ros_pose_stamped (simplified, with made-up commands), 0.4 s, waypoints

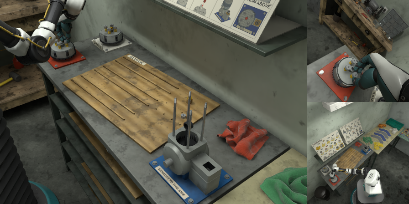R 525 -270 103, 1 -1 -100, 52 85 0, 19, tips 15 30 125, 24 63 126, 6 64 125, -10 40 66, -21 39 59. Base. Camera -740 -844 759, 78 10 -61, 13 -99 0
pose: {position: {x: 0.5253, y: -0.2702, z: 0.1034}, orientation: {x: 0.270, y: 0.963, z: -0.003, w: 0.005}}
gripper: {position: 0.0187}
thumb: {thumb_x: 0.0146, thumb_y: 0.0298, thumb_z: 0.1248}
index: {index_x: 0.0238, index_y: 0.0633, index_z: 0.1257}
middle: {middle_x: 0.0062, middle_y: 0.0638, middle_z: 0.1249}
ring: {ring_x: -0.0099, ring_y: 0.0399, ring_z: 0.0662}
little: {little_x: -0.0215, little_y: 0.0386, little_z: 0.0591}
base: {forward: 0.0000, left: 0.0000, turn_left: 0.000}

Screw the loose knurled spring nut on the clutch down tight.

pose: {position: {x: 0.5260, y: -0.2708, z: 0.0983}, orientation: {x: 0.044, y: 0.999, z: 0.000, w: 0.003}}
gripper: {position: 0.0181}
thumb: {thumb_x: 0.0148, thumb_y: 0.0299, thumb_z: 0.1248}
index: {index_x: 0.0237, index_y: 0.0632, index_z: 0.1257}
ring: {ring_x: -0.0100, ring_y: 0.0400, ring_z: 0.0657}
little: {little_x: -0.0213, little_y: 0.0393, little_z: 0.0596}
base: {forward: 0.0000, left: -0.0001, turn_left: 0.000}
